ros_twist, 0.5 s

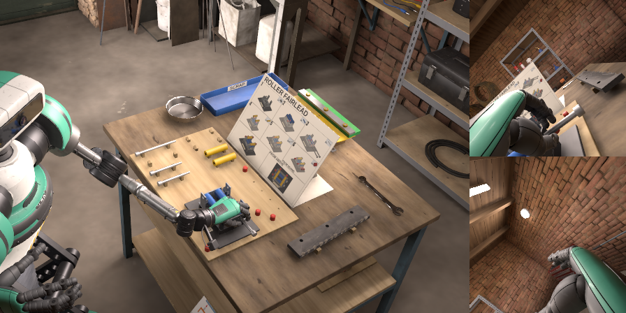R 317 -368 574, 64 76 12, 75 -65 11, 96, tips 15 -12 123, 21 106 124, 4 106 125, -13 107 122, -28 104 102. L 629 265 78, 44 45 -78, -61 -49 -62, 14, tips 15 -31 125, 24 -61 125, 7 -61 126, -10 -43 56, -22 -42 51. Base. Camera 645 -966 1417, -4 75 -66, 99 12 8

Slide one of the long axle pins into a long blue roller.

right_twist: {linear: {x: 0.000, y: 0.000, z: 0.000}, angular: {x: 0.00, y: 0.00, z: 0.00}}
right_gripper: {position: 0.096}
right_thumb: {thumb_x: 0.000, thumb_y: 0.000, thumb_z: 0.000}
right_index: {index_x: 0.000, index_y: 0.000, index_z: 0.000}
right_middle: {middle_x: 0.000, middle_y: 0.000, middle_z: 0.000}
right_ring: {ring_x: 0.000, ring_y: 0.000, ring_z: 0.000}
right_little: {little_x: 0.000, little_y: 0.000, little_z: 0.000}
left_twist: {linear: {x: 0.000, y: 0.000, z: 0.000}, angular: {x: 0.00, y: 0.00, z: 0.00}}
left_gripper: {position: 0.025}
left_thumb: {thumb_x: 0.000, thumb_y: 0.002, thumb_z: -0.002}
left_index: {index_x: 0.000, index_y: -0.004, index_z: 0.000}
left_middle: {middle_x: 0.000, middle_y: -0.005, middle_z: 0.000}
left_ring: {ring_x: 0.000, ring_y: 0.004, ring_z: 0.014}
left_little: {little_x: 0.000, little_y: 0.003, little_z: 0.011}
cmd_vel: {linear: {x: 0.000, y: 0.000}, angular: {z: 0.000}}
